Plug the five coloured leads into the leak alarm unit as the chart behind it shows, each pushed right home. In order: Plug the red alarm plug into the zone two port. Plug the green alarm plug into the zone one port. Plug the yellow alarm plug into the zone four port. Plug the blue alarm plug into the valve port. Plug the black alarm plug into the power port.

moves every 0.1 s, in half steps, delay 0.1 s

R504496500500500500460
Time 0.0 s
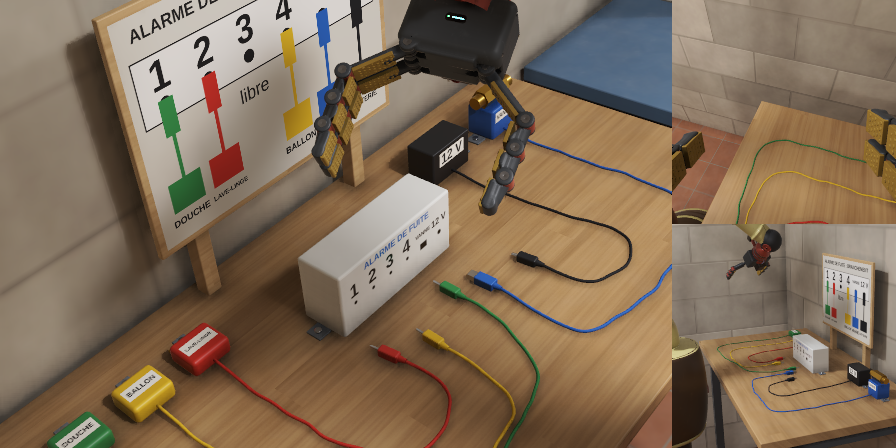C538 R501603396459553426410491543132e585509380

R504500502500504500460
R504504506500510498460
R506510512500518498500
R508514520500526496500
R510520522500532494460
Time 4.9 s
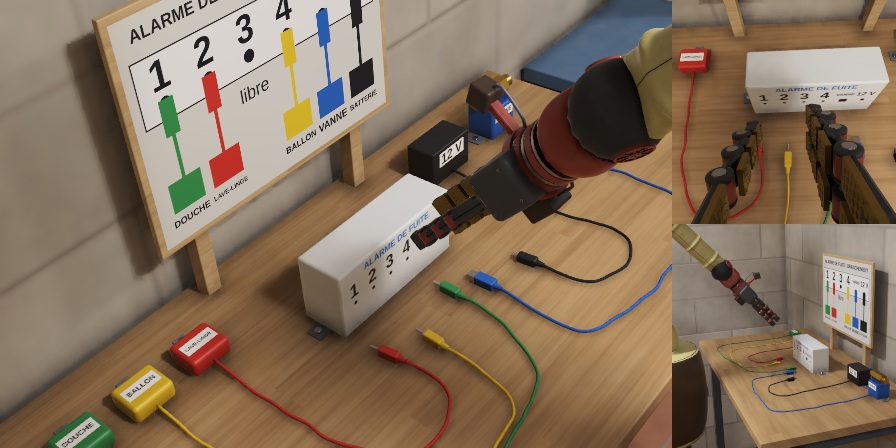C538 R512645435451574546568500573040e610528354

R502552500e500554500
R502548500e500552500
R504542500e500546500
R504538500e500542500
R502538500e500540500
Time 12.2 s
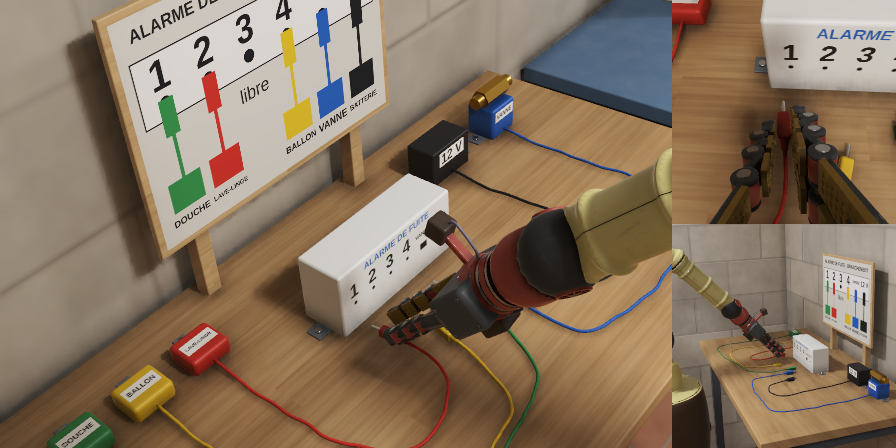C538 R501681436446572543562500578013e605566359

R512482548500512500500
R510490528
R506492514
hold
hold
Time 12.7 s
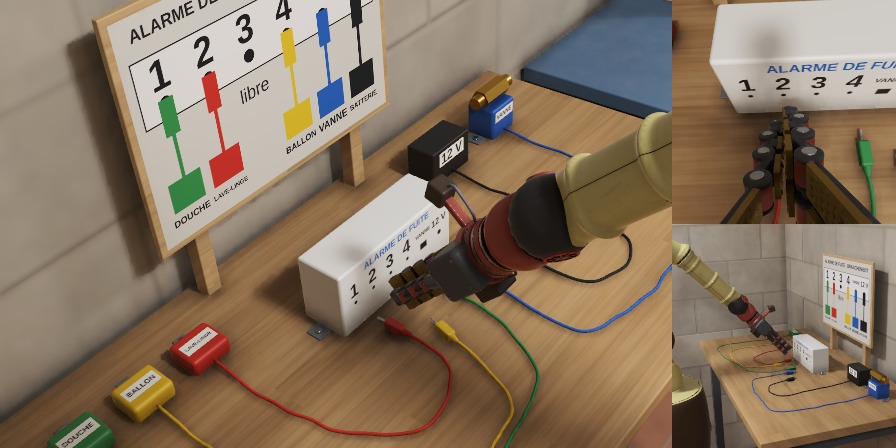C538 R502678445449573546568500574000e600562362

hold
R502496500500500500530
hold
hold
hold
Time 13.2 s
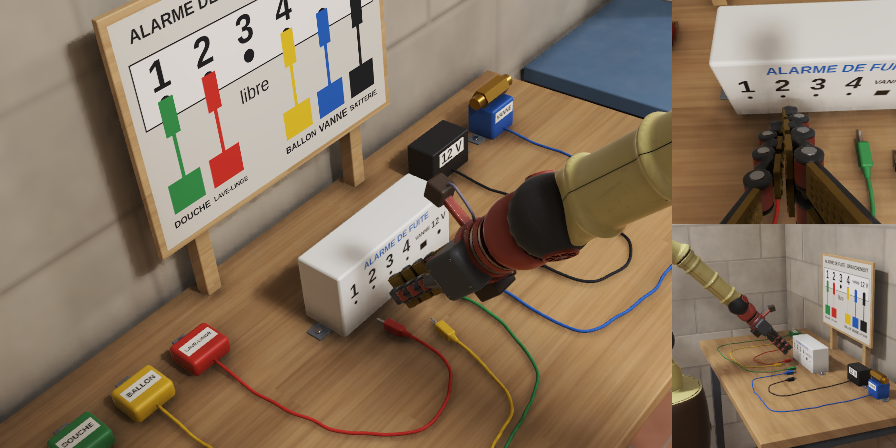C538 R502678445449573547568500574000e600562362

hold
hold
hold
hold
hold
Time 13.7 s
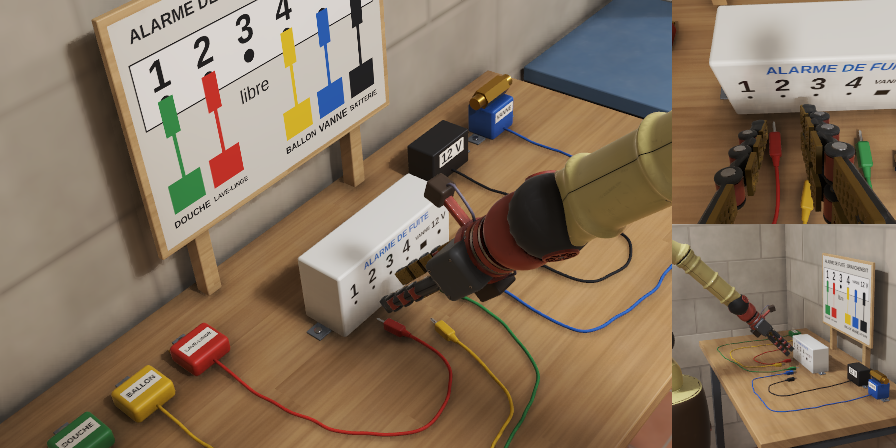C538 R502678445449573547568500574030e600562362

hold
R502502494500500500491
R502506486500498500500
R502518484500496500500
R500528486500496502500
R500534492500496502500
R502530496
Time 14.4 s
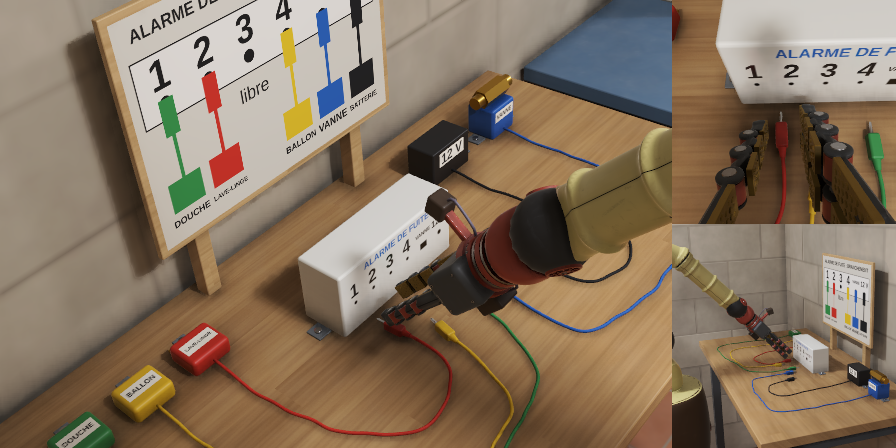C538 R502682442449573546566500575026e601566361

R504520500500498500500
R504510500
R504504500
R502502500
R502502500
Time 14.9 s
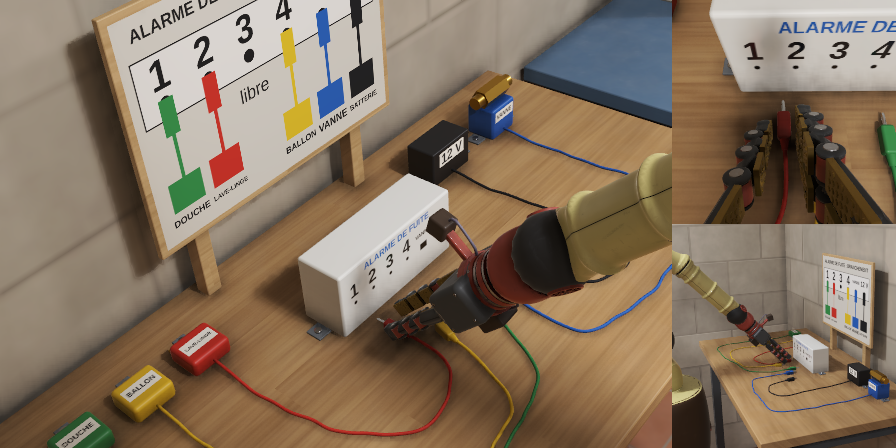C538 R502687442448573545565500576021e601570361

hold
hold
R502502500498500500479
hold
hold
hold
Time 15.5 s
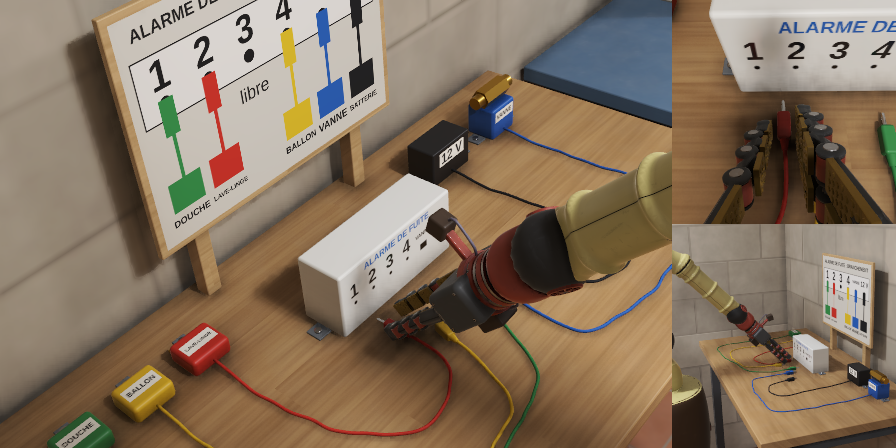C538 R502687442448573545565500576021e601570362

hold
R502502498
hold
hold
hold
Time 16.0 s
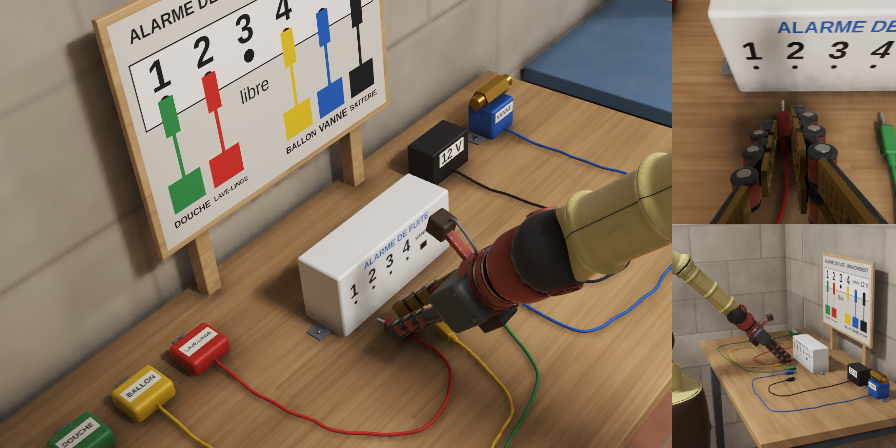C538 R502687442448573545565500576012e601570362

hold
R502492498
R502480500
R502462506500504502500
R504454510500506500500
R506460512500504500500
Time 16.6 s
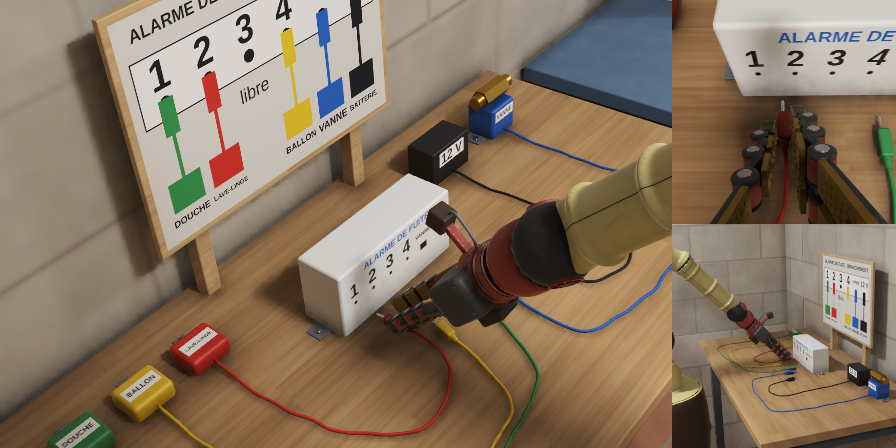C538 R502684442448573545566500575012e601567362

R504472514500502500500
R502484512
R502490506
hold
hold
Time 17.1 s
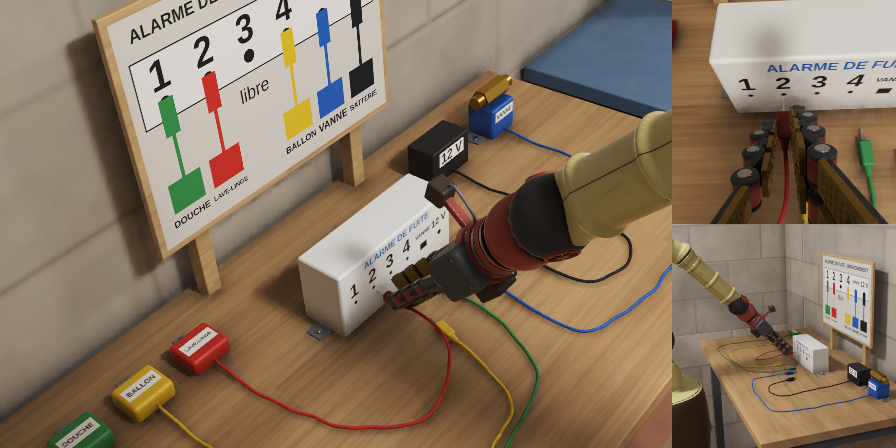C538 R502678445449573546567500574012e600561362

hold
hold
R502496502
R500496506
R496496508
R494496508
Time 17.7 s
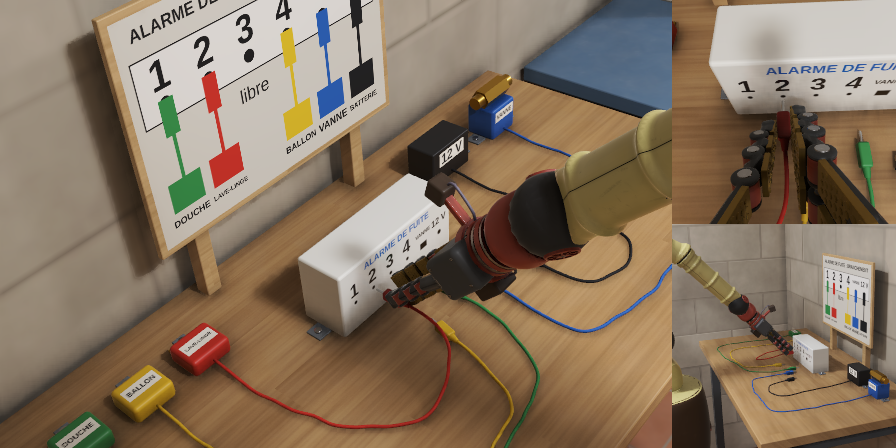C538 R502678445449573546567500574012e599561363

R494498508
R494498508
R494498508
R492496510
R492496510
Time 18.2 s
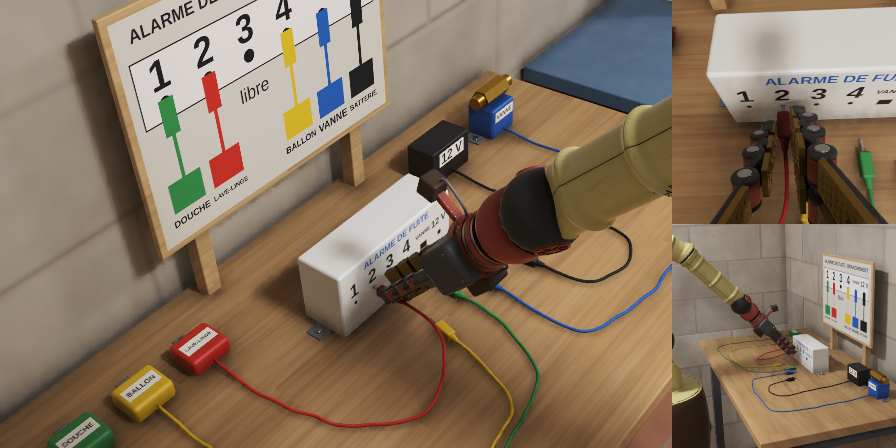C538 R500678447449573546567500574012e597561365

R490496510
R488496512
R488496514502500502500
R488496514
R502496500
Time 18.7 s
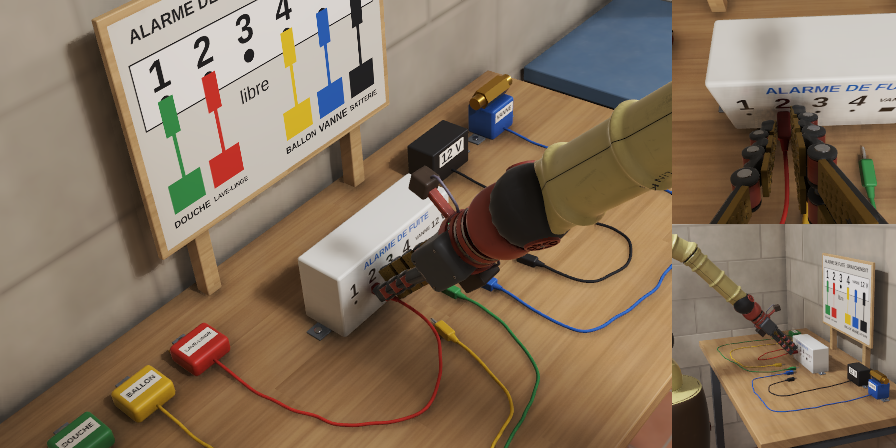C538 R498678448450573546567500574012e594560367

hold
hold
R504496500
hold
hold
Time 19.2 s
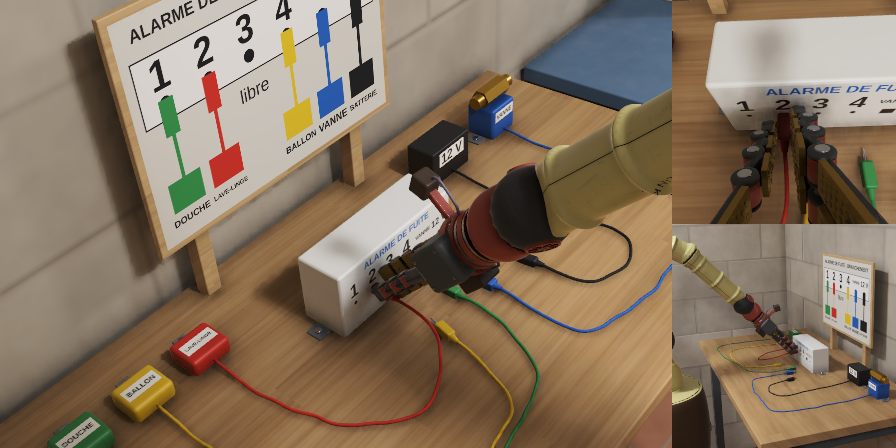C538 R498678448449573546567500574012e596561366

R506496498
R508496496
hold
hold
R504496500500500500500
hold
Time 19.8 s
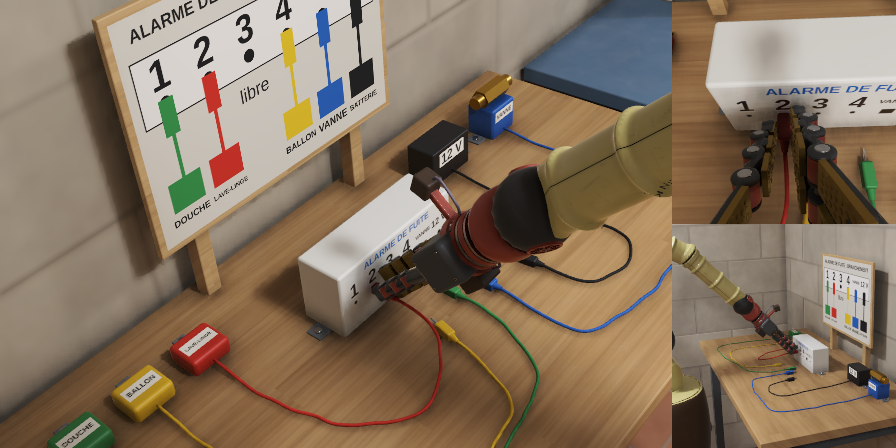C538 R498678448449572547567500574012e597562365

hold
hold
R502498500
hold
hold
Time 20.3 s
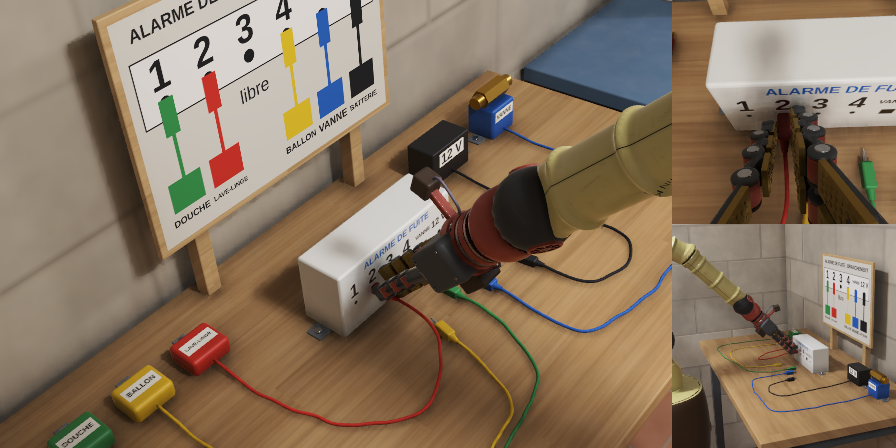C538 R498678448449572547567500574012e596562365

hold
R502498500500500500514
R502498500500500500509
hold
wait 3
R506492498
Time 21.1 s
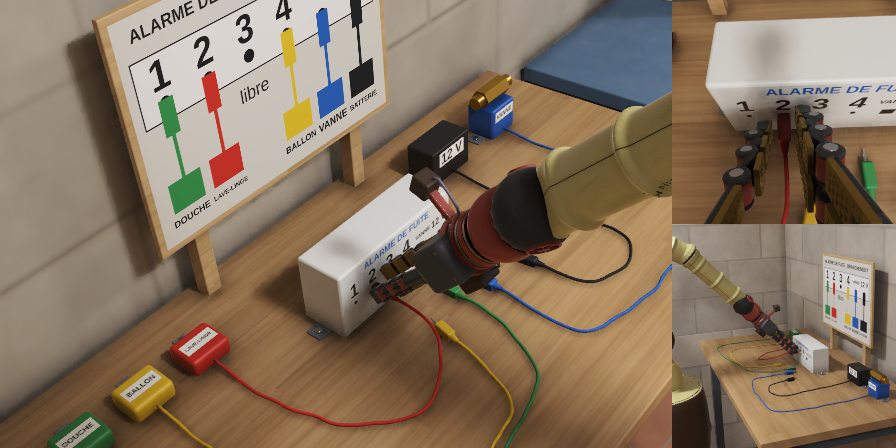C538 R498678448449572547567500574021e596562365

R516480488
R532468484
R556470498500502500500
R576484520498504500500
R584514536498504500500
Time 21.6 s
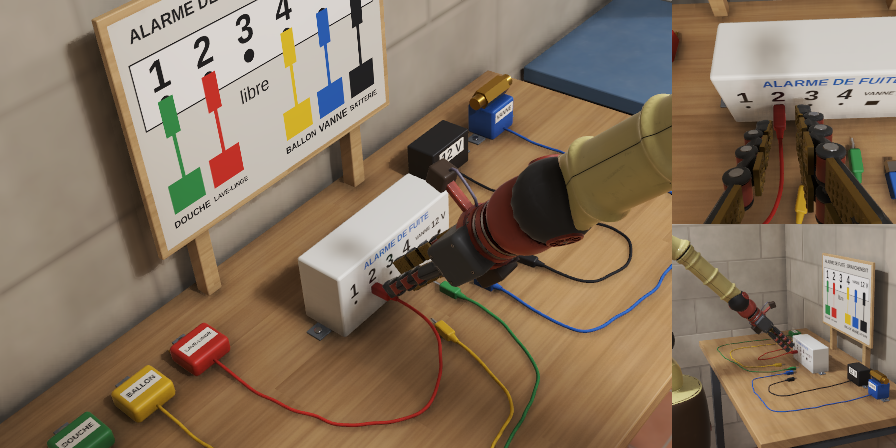C538 R506673447449572547568500573021e601555361

R578538540500504500500
R560546532
R540536518
R520522510
R510510504500502498500
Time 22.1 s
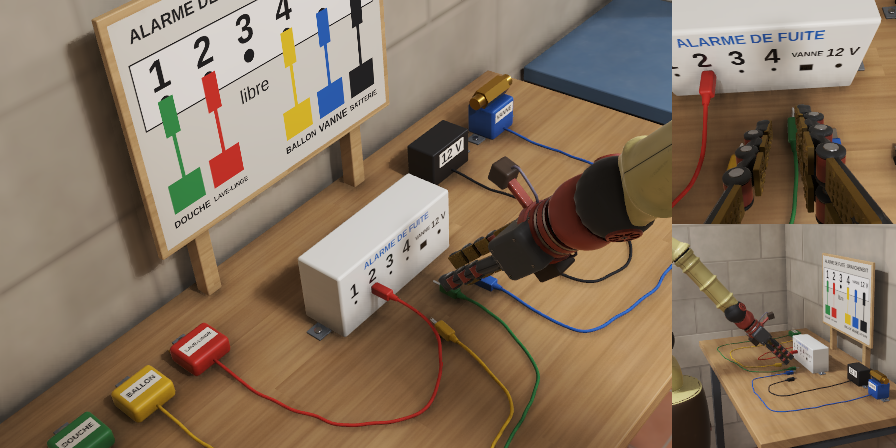C538 R520681454449572548569501572021e600558363

hold
R504498500
hold
hold
R500508506
R496518510500498500500
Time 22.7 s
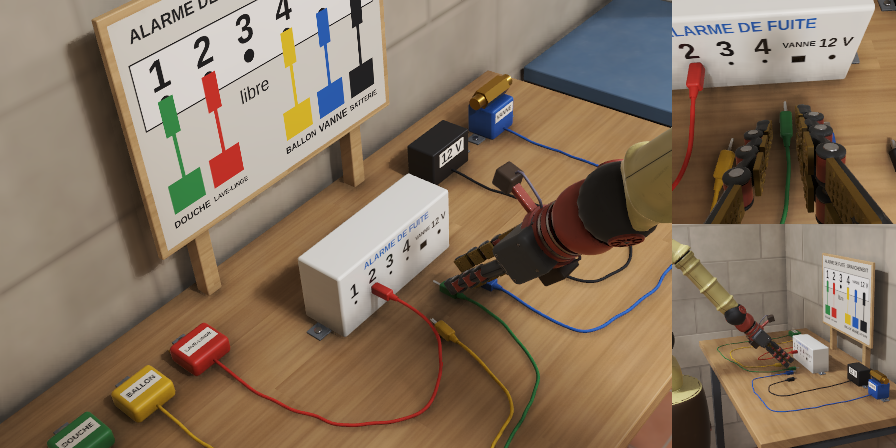C538 R522683455451572548570500572021e599559363

R496522508
R500516504
R504508500
R504502498
hold
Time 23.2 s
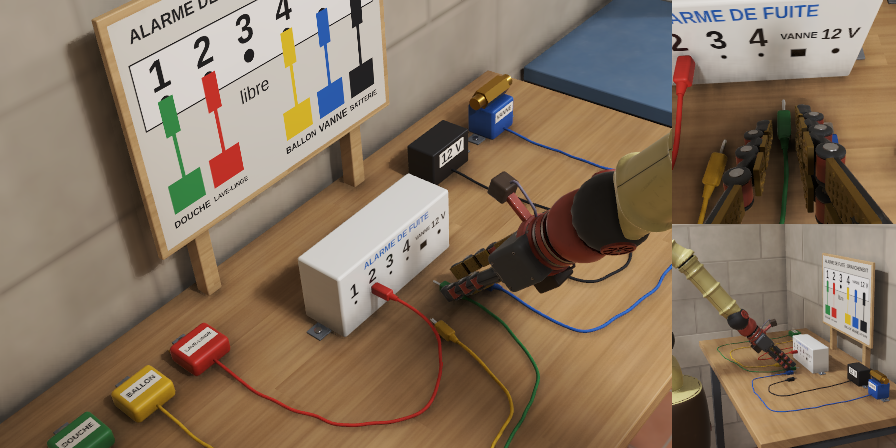C538 R521687457450572548569500572021e598563365

hold
hold
R502502500500500500479
hold
hold
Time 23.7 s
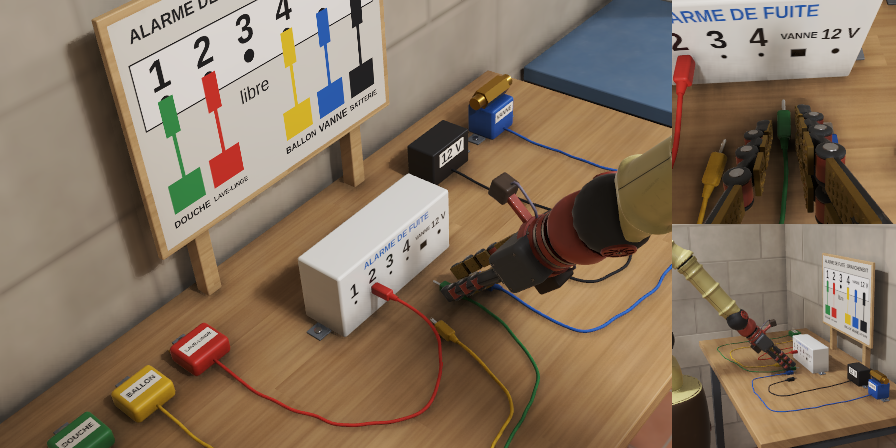C538 R521687457450572548569499572021e598563365

hold
R502502498
hold
hold
hold
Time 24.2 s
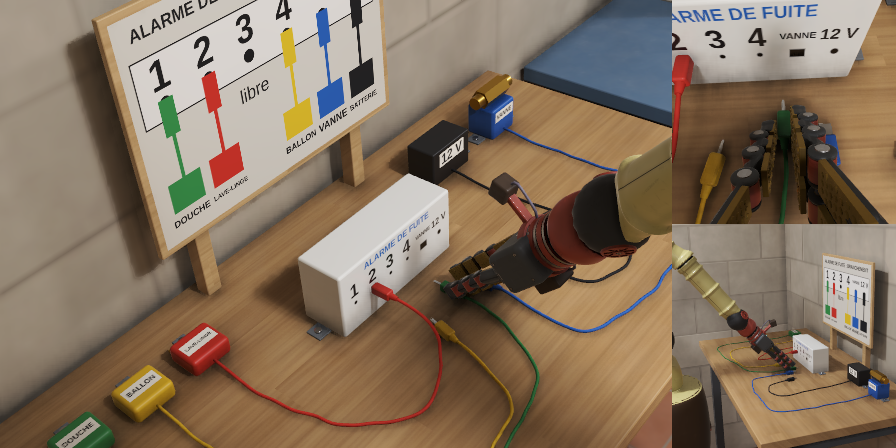C538 R521687457450572548569499572012e598563365

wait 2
R494486492
R486468484
R474442478
R462430468
R442436454498498500500
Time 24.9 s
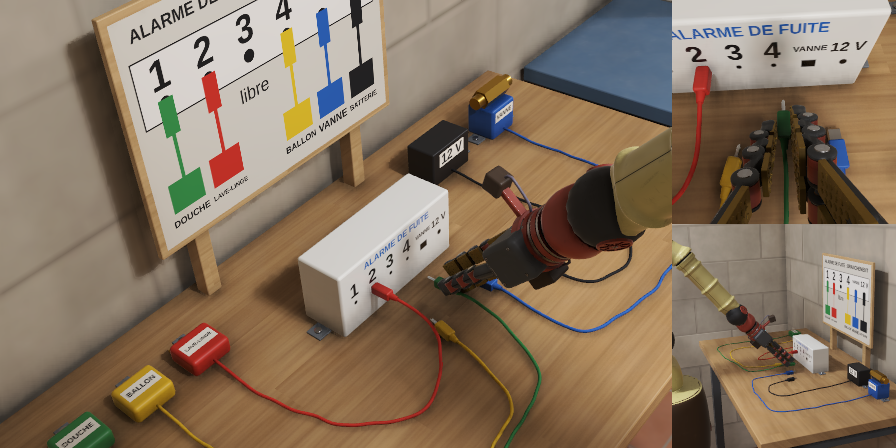C538 R517680453450572548569500572012e601557361

R428456442498496500500
R420480438
R426498442500496502500
R448516462
R476528484
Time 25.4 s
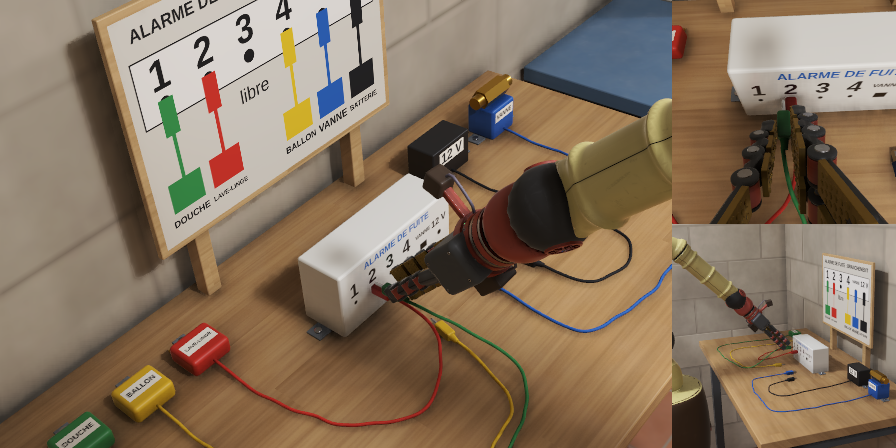C538 R500673440450573547568499573012e603559361

R494526498
R502512502
hold
hold
hold
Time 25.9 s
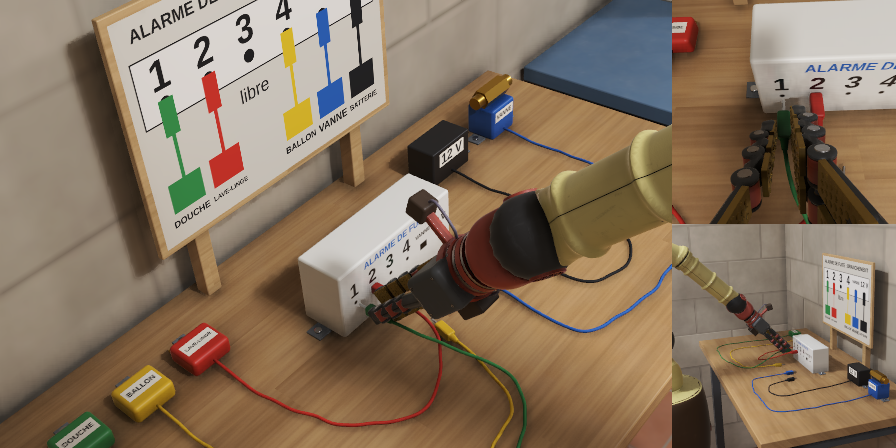C538 R497678439449572546567500574012e602565361

hold
R500498502
R498496502
R496496504
R494496506
R494498508
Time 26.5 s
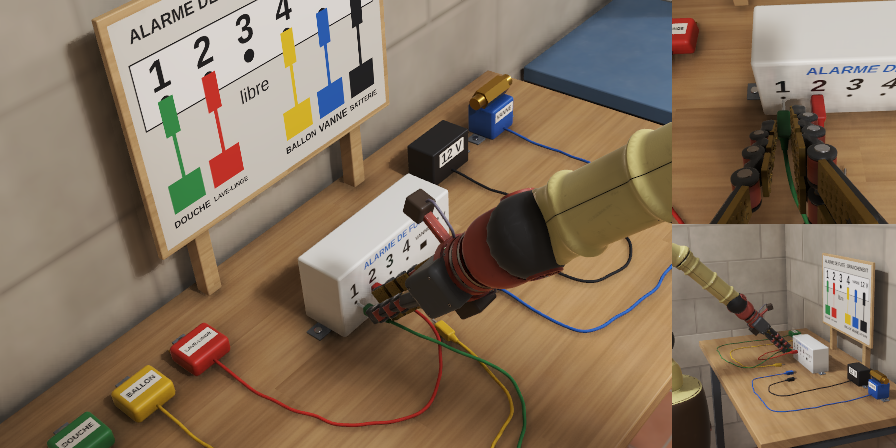C538 R496678439449572546567500574012e601565362

R494496508
R492496508
R492496510
R492496510
R490496510
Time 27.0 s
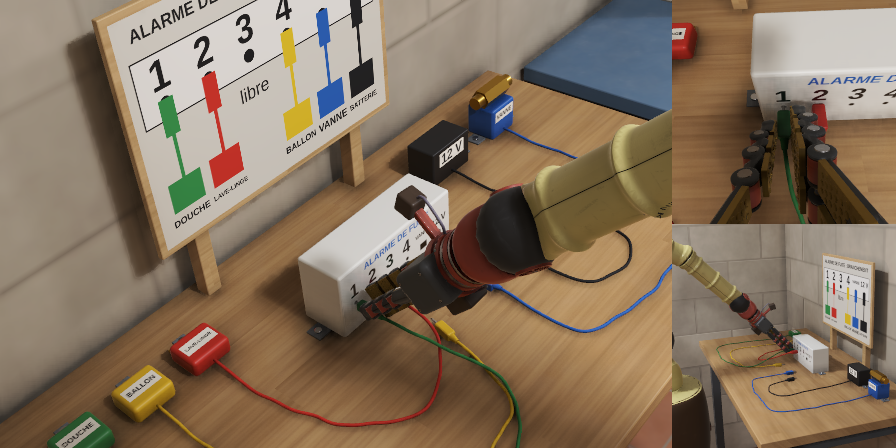C538 R494678441449573546567500574012e597564364

R488498512
R488498514
R502498500500500500500
R502496500502500502500
hold
